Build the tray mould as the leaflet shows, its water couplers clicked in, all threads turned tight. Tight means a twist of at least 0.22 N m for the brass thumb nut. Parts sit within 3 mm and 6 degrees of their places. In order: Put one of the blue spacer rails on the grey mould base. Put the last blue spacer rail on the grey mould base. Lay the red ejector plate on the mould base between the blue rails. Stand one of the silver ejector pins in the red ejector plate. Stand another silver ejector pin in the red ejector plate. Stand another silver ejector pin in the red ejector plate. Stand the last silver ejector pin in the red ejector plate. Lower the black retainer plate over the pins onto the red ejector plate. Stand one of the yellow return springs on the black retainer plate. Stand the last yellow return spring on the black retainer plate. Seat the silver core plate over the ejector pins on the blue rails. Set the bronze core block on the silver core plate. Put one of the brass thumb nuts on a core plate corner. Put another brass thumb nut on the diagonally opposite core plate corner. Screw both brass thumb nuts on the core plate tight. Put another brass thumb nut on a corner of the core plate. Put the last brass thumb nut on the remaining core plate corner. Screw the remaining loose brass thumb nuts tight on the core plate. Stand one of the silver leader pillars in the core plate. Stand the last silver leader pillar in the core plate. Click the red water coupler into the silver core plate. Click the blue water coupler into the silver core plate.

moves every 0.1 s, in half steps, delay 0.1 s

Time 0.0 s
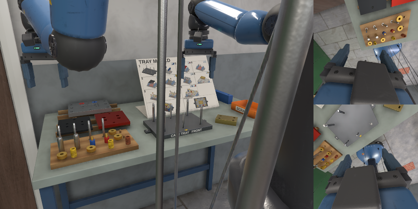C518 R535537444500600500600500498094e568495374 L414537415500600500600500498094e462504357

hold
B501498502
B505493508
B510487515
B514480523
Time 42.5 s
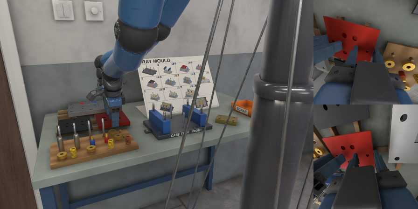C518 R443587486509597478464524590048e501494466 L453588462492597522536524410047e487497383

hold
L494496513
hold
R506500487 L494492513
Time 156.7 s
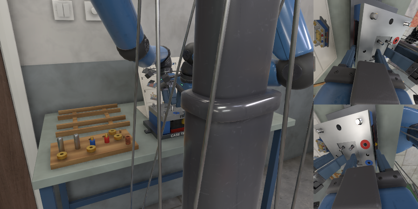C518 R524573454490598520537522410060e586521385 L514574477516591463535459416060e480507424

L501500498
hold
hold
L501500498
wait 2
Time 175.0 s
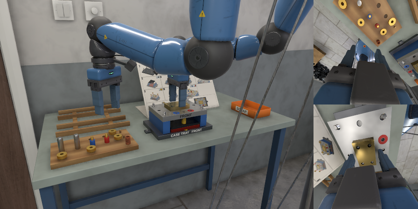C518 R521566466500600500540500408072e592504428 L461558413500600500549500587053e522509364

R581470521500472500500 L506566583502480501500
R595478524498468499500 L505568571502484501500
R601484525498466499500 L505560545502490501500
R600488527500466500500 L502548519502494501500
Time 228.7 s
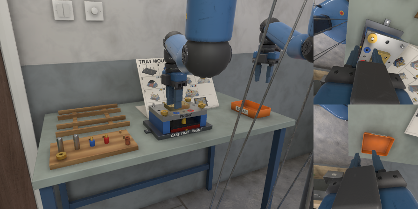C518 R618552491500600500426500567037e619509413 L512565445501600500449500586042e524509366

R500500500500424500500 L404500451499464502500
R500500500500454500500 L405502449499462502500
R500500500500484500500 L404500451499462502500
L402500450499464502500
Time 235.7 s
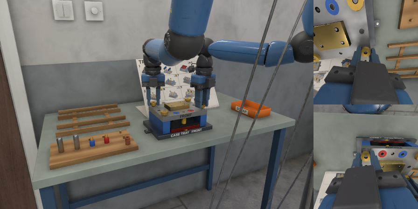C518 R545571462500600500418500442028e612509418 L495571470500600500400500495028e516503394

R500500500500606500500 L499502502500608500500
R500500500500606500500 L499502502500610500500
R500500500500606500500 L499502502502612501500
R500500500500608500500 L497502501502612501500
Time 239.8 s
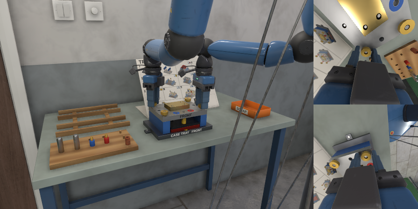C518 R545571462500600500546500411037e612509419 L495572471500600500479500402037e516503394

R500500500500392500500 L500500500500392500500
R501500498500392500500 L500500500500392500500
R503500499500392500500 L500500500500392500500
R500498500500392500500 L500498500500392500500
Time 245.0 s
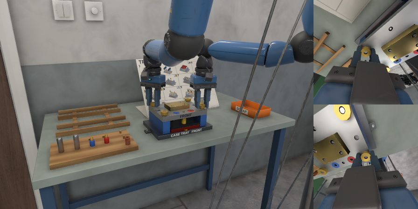C518 R545572461500600500600500508028e612509418 L494572470500600499581500441028e516503394

R500498500500608500500 L502500505500610500500
R500498500500608500500 L502500505500610500500
R500498500500608500500 L502500505500610500500
R500500500500610500500 L503500504500610500500
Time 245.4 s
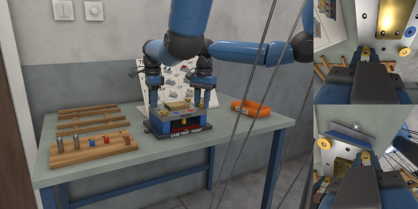C518 R545572461500600500574500433028e612509418 L494572470500600500511500401028e516503394

R500500500500610500500 L503500504500610500500
R502500501500608500500 L503500504500610500500
R502500501500608500500 L504500502500610500500
R502498501500602500500 L502500501500604500500
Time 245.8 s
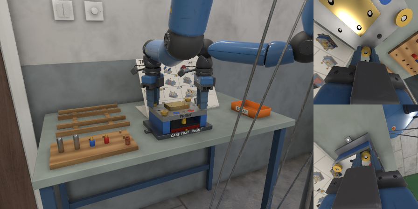C518 R545572462500600500491500400028e612509419 L494572471500600500427500432028e516503394

R502498501500562500500 L502498501500564500500
R502498501500522500500 L502498501500522500500
hold
hold
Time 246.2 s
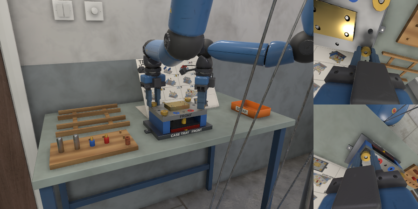C518 R545572462500600500463500407028e612509419 L495572471500600500410500456028e516503394

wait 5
R500498500500500500510 L503498499500500500510
R500498500500500500509 L503498499500500500509
hold
hold
hold
R503500499
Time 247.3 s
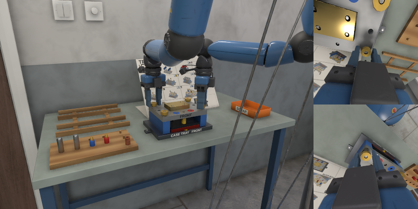C518 R544571462500600500463500407037e612509419 L495572471500600500410500456037e516503394

R503500499500474500500 L500500500500474500500
R500500500500430500500 L500500500500432500500
R498500499500402500500 L498498499500402500500
R500500500500394500500 L498498499500394500500
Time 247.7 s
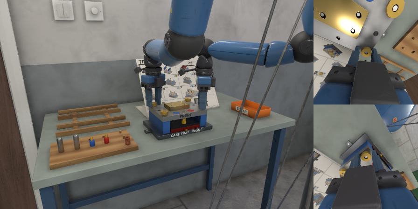C518 R545571462500600500497500400037e612509419 L495572471500600500430500428037e516503394

R500500500500392500500 L500500500500392500500
R500500500500392500500 L500500500500392500500
R501500498500392500500 L500500500500392500500
R501498498500392500500 L500500500500392500500
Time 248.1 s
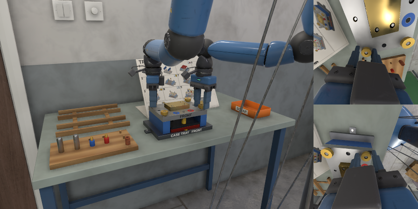C518 R545572462500600500571500429037e612509419 L495572471500600500505500400037e516503394

R500498500500392500500 L500498500500392500500
R500500500500392500500 L501498498500392500500
R500500500500392500500 L501500498501392498500
R500500500500392500500 L500500500501392498500
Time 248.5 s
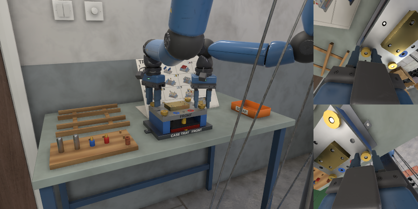C518 R545572462500600500600500504037e612509418 L495572471500600500577500436037e516503394

R500500500500392500500 L500500500500392500500
R500500500501392498500 L500500500500392500500
R500498500501392498500 L500500500500392500500
R500498500498392499500 L500498500500392500500
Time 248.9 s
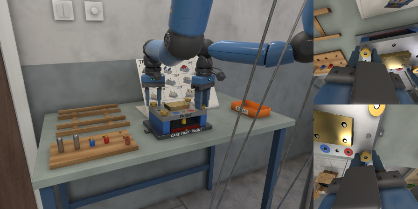C518 R545572462500600500565500576037e612509418 L495572471500600500599500512037e516503394

R500500500498392499500 L500498500500392500500
R500500500500392500500 L500500500500392500500
R500500500500392500500 L500500500500390500500
R501500498500392500500 L501500498500392500500
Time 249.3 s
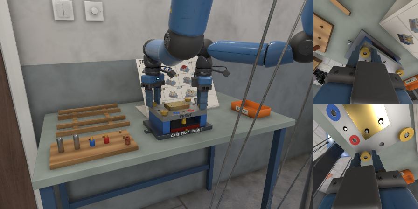C518 R545572462501600500479500598037e612509419 L495572471500600500549500587037e516503394

R501498498500392500500 L501500498500392500500
R500498500500392500500 L500498500501392498500
R500500500500392500500 L500498500501392498500
R500500500500392500500 L500500500500392500500
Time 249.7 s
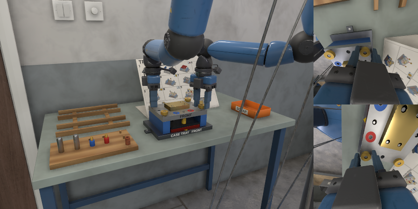C518 R545571462500600500420500559037e612509419 L495572471501600500480500598037e516503394

R500500500500392500500 L500500500500392500500
R500500500500392500500 L502498501500392500500
R500500500500392500500 L500500500500392500500
R500498500500392500500 L500500500500392500500
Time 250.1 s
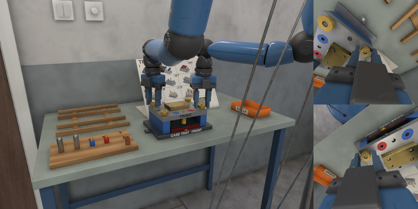C518 R545572462500600500402500482037e612509419 L495572471500600500415500552037e516503394

R501498498500416500500 L500500500500416500500
R501500498500460500500 L500498500500460500500
hold
hold
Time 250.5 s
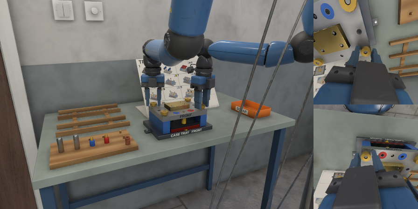C518 R545572461500600500422501438037e612509418 L495572471500600500400500506037e516503394

R500498500500500500481 L501500498500500500481
hold
R500500500 L500500500
hold
hold
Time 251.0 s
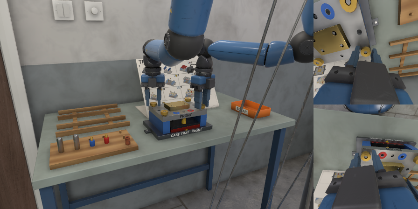C518 R545572461500600500422501437037e612509418 L495572471500600500400500506037e516503394

hold
hold
hold
R500500500500524500500 L500500500500526500500
R500500500500568500500 L500500500500568500500
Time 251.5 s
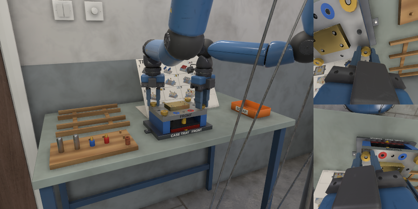C518 R545572461500600500422501438028e612509418 L495572471500600500400500506028e516503394

R500500500500598500500 L500500500500598500500
R500500500500608500500 L500500500500606500500
R500500500500608500500 L498500499502608501500
R500500500500608500500 L497500501502608501500
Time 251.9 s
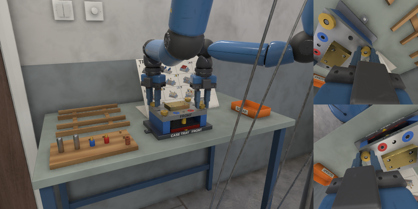C518 R545572461501600500400501498028e612509419 L495572471501600500424500565028e516503394

R500500500500608500500 L497500501500608500500
R502500501500608500500 L497500501502608501500
R502500501500608500500 L496500503502608501500
R502500501502610501500 L496500503502610501500
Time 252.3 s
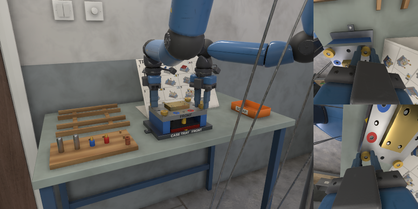C518 R545572461500600500437501578028e612509419 L495572470501600500506500600028e516503394

R500500500502608501500 L496500503502608501500
R500500500500608500500 L497500505502608501500
R500500500500608500500 L497500505502608501500
R500500500501608498500 L497500505502608501500
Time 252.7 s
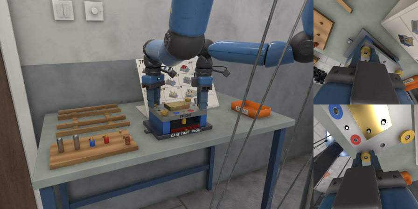C518 R545572462500600500515500599028e612509419 L495572470500600499577500563028e516503394

R500500500501608498500 L497500505502608501500
R500500500500610500500 L499500506502610501500
R500500500500608500500 L499500506502610501500
R500500500501608498500 L499500506502608501500
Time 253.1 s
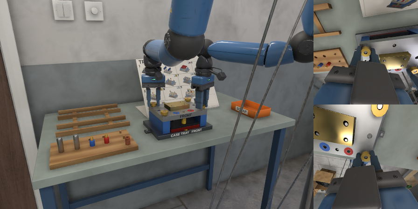C518 R545572462500600500577500564028e612509419 L495572470500600499600500496028e516503394

R500500500501608498500 L501500507500608500500
R500500500500608500500 L501500507500608500500
R500500500500610500500 L502500505501610498500
R500500500501610498500 L502500505501610498500
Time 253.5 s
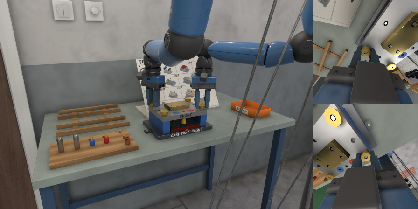C518 R545572462500600500599500488028e612509419 L494572470499600499566500425028e516503394

R500500500501608498500 L502500505501608498500
R500500500500608500500 L505500504501608498500
R500500500500608500500 L503500504501608498500
R500500500500608500500 L503500504501608498500
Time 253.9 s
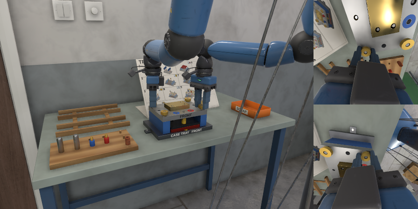C518 R545572462500600500558500419028e612509419 L494572470499600500489500401028e516503394

R500500500500608500500 L504500502500608500500
R500500500500608500500 L504500502500608500500
R500500500500584500500 L504500502500584500500
R500500500500540500500 L502500501500540500500
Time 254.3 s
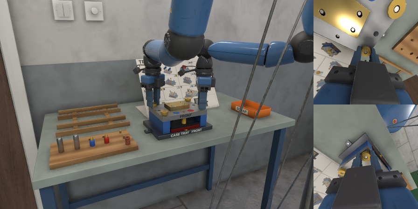C518 R545572462500600500481500402028e612509419 L494572471500600501420500440028e516503394

R500500500500510500500 L502500501500510500500
hold
hold
R500500500500500500510 L502500501500500500510
R500500500500500500509 L502500501500500500509
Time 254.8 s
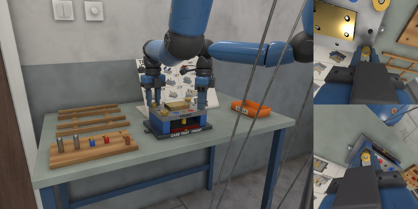C518 R545572461500600500463500407028e612509419 L495572471500600501410500456028e516503394

hold
hold
hold
hold
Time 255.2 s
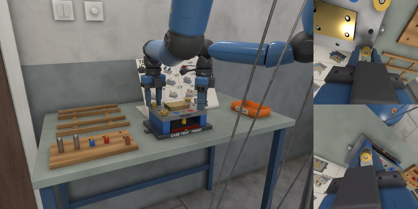C518 R545572462500600500463500407037e612509419 L495572471500600501410500456037e516503394

R500498500500478500500 L501498498500478500500
R500498500500438500500 L501498498500438500500
R500500500500410500500 L500500500500410500500
R500500500500402500500 L500500500500402500500
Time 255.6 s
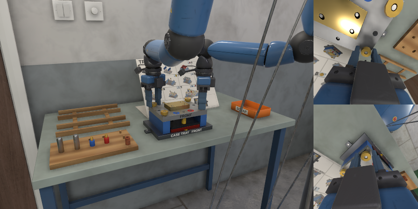C518 R545572462500600500493500400037e612509419 L495572471500600500428500430037e516503394

R500500500500402500500 L500500500500402500500
R500498500500402500500 L500500500501402498500
R500500500500402500500 L500498500501402498500
R501500498500402500500 L500498500500402500500
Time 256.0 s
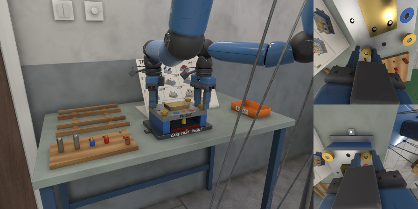C518 R545572462500600500563500422037e612509419 L495572471500600501495501400037e516503394

R501500498500402500500 L500500500500402500500
R500500500500402500500 L500500500500402500500
R500500500500402500500 L501500498500402500500
R500498500500402500500 L500500500500402500500
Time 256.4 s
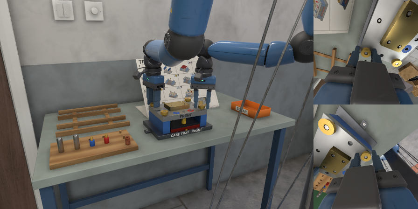C518 R545572462500600500600500495037e612509418 L495572471499600500571501429037e516503394

R500498500498402499500 L500500500500402500500
R500500500498402499500 L500498500501400498500
R500500500500424500500 L501500498501424498500
R500500500500462500500 L500500500500464500500
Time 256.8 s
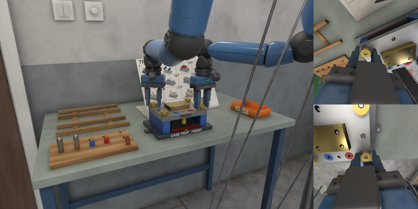C518 R545572462500600499584500555037e612509419 L495572471500600500599500485037e516503394

hold
L500498500
R502500501500502500481 L501500498500500500481
hold
R501498498
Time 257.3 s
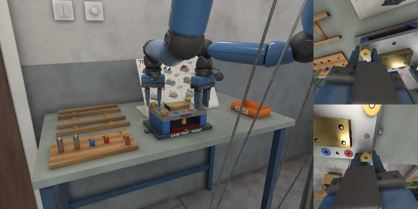C518 R545572462500600499578500562037e612509419 L495572471500600500600500494037e516503394

hold
hold
L500498500
R500500500500520500500 L500498500500524500500
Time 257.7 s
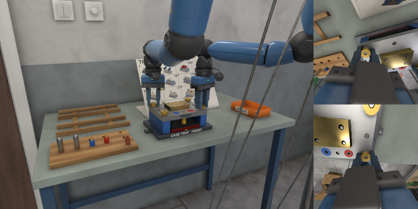C518 R545572462500600499578500562028e612509419 L495572471500600500600500494028e516503394

R500500500501558498500 L500498500500566500500
R500500500501584498500 L500498500500596500500
R500500500501592498500 L500498500500604500500
R500500500501592498500 L500498500500606500500
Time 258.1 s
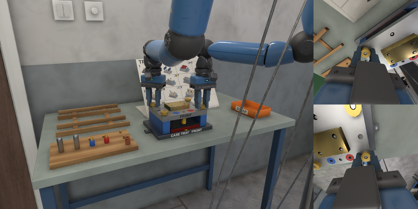C518 R545572462500600499596500529028e612509419 L495572471500600500588500453028e516503394

R500500500501592498500 L499498502499606502500
R500500500501594498500 L497498501499606502500
R500500500501594498500 L497498501500606500500
R500500500501592498500 L496498503500580500500
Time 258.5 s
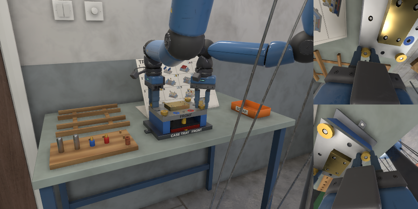C518 R545572462500600500592500460028e612509419 L495572470500600500527500404028e516503394

R500500500501592498500 L496498503500538500500
R500500500501572498500 L498498504
R500500500500534500500
hold
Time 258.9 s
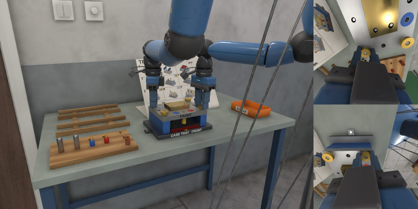C518 R545572462500600500551500414028e612509419 L495572470500600500493500400028e516503394

hold
R500498500500504500510 L498496504502504501510
R500496500500504500509 L498496504502504501509
hold
hold
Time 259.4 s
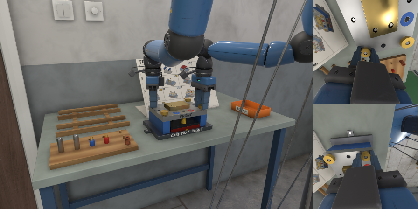C518 R545572462500600500548500412028e612509418 L495572471500600500492500400038e516503394

hold
hold
hold
hold
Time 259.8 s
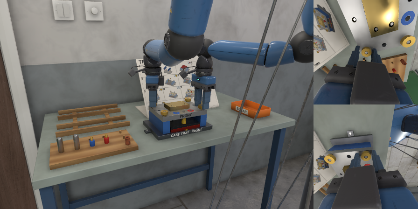C518 R545572462500600500547500411037e612509419 L495572471500600501491501400037e516503394

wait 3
L499500497
hold
L500500500
hold
hold
R502480501 L498482499
